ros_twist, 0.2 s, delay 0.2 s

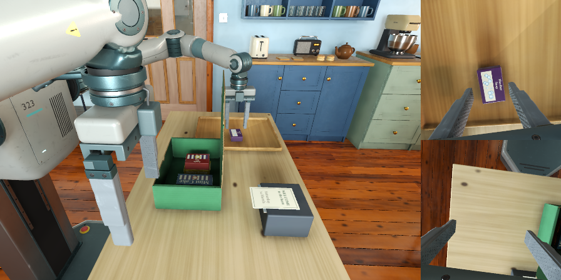R 491 -310 236, 0 0 -100, 0 100 0, 128. L 680 314 66, 0 0 -100, 99 10 0, 66. Base. Camera 615 -571 497, -4 87 -50, 100 5 1

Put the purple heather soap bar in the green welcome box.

right_twist: {linear: {x: 0.000, y: 0.000, z: 0.000}, angular: {x: 0.00, y: 0.00, z: 0.00}}
right_gripper: {position: 0.128}
left_twist: {linear: {x: 0.005, y: 0.000, z: -0.090}, angular: {x: 0.00, y: 0.00, z: 0.04}}
left_gripper: {position: 0.062}
cmd_vel: {linear: {x: 0.000, y: 0.000}, angular: {z: 0.00}}
